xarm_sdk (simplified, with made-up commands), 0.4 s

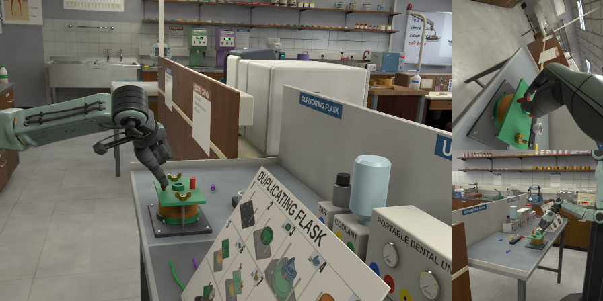R 315 -272 118, 30 -32 -90, 85 52 10, 0, tips 19 44 148, 21 71 149, 9 54 76, -13 52 68. Base. Camera -638 -717 465, 93 28 -25, 29 -96 3
arm.set_servo_cartesian([315.1, -272.0, 117.8, 173.5, 25.3, 118.9])
arm.set_gripper_position(0)
arm.move_thumb(19.4, 44.1, 147.8)
arm.move_index(21.4, 70.8, 149.4)
arm.move_middle(8.5, 53.6, 76.0)
arm.move_ring(-13.4, 52.0, 67.8)
base.move(0.0, 0.0, 0.0)

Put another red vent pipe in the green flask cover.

arm.set_servo_cartesian([313.9, -272.5, 103.1, 173.5, 25.7, 118.9])
arm.move_thumb(22.2, 57.3, 143.3)
arm.move_index(23.7, 56.8, 144.5)
arm.move_middle(8.5, 53.8, 76.4)
arm.move_ring(-13.3, 52.1, 67.9)
base.move(0.1, 0.0, 0.0)
